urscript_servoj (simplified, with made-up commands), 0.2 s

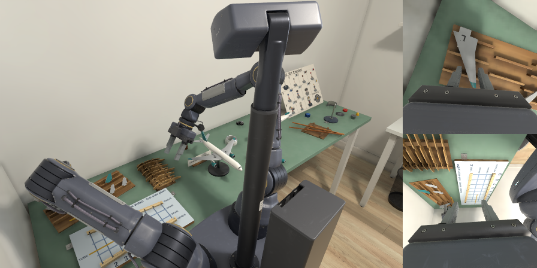R joints -2 20 6 105 18 55 86, 427 -73 227, -2 60 -80, -100 -2 0, 55. L joints 19 54 14 70 -46 46 -147, 638 324 41, 24 7 -97, 31 -95 0, 39. Torso joints 511. Base. Camera -282 389 848, 64 -56 -53, -67 -75 -1
right: servoj([-0.0380, 0.3513, 0.1027, 1.8361, 0.3136, 0.9538, 1.5040])
right: rq_move(128)
left: servoj([0.3282, 0.9395, 0.2499, 1.2233, -0.8091, 0.8029, -2.5604])
left: rq_move(165)
set_torso([0.511])
set_base([0.000, 0.000, 0.0000])

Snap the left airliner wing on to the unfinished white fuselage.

left: servoj([0.3248, 0.9522, 0.2426, 1.2174, -0.8157, 0.7930, -2.5517])
set_base([0.000, 0.000, 0.0001])
